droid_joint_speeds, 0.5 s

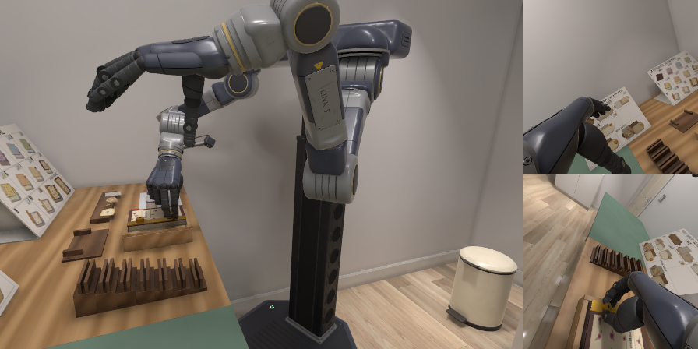R joints 56 63 -102 111 52 -53 14, 431 -85 81, 0 0 -100, 68 73 0, 9, tips 14 34 124, 24 57 126, 7 58 125, -10 43 56, -22 42 51. L joints 19 56 -2 83 57 -93 -23, 599 177 338, 20 -45 -87, -73 52 -44, 96, tips 15 12 123, 21 -106 124, 4 -106 125, -13 -107 122, -28 -104 102. Torso joints 594. Base. Camera 781 568 371, -69 -67 -25, -70 71 2

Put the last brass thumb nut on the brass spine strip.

[-0.64, -0.68, 0.34, 0.06, -1.45, -1.51, 1.98, 1.00, 0.000, 0.000, 0.000, 0.000, 0.000, 0.000, 0.000, 0.000, 0.000, 0.000, 0.000, 0.000, 0.000, 0.000, 0.000, 0.00, 0.00, 0.00, 0.00, 0.00, 0.00, 0.00, 0.00, 0.000, 0.000, 0.000, 0.000, 0.000, 0.000, 0.000, 0.000, 0.000, 0.000, 0.000, 0.000, 0.000, 0.000, 0.000, -0.001, 0.000, 0.000, 0.000]
